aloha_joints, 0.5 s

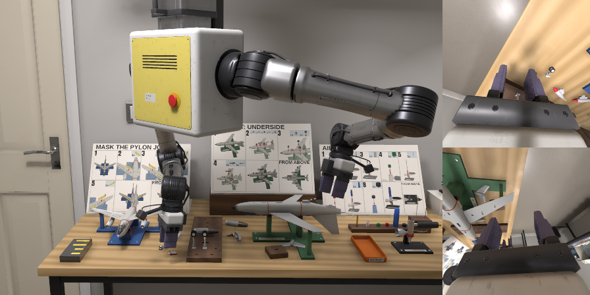R joints 69 63 -99 121 -98 77 -95, 340 -286 231, -28 5 -96, -43 -90 8, 62. L joints 26 16 -127 122 18 -92 107, -32 57 71, -12 4 -99, 35 94 0, 35. Torso joints 692. Base. Camera -791 -967 643, 68 70 -21, 72 -69 0
[0.449, 0.279, -2.223, 2.128, 0.321, -1.598, 1.874, 0.37, 1.202, 1.091, -1.736, 2.108, -1.704, 1.345, -1.659, 0.66, 0.692, 0.000, 0.000, 0.000]

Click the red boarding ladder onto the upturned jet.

[0.402, 0.288, -2.272, 2.132, 0.132, -1.647, 1.902, 0.37, 1.202, 1.091, -1.736, 2.109, -1.703, 1.345, -1.658, 0.66, 0.691, 0.000, 0.000, 0.000]
